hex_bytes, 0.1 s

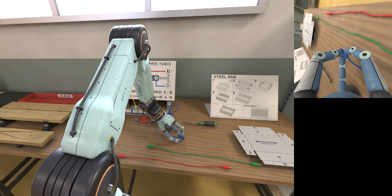R 162 523 531, 68 67 -29, -62 74 27, 10, tips 0 -11 144, 13 4 146, -13 5 145. Base. Camera 578, -1 47 88, 100 3 0

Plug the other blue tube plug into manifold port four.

800800800800800800FFF800800800800800800800800800800800800
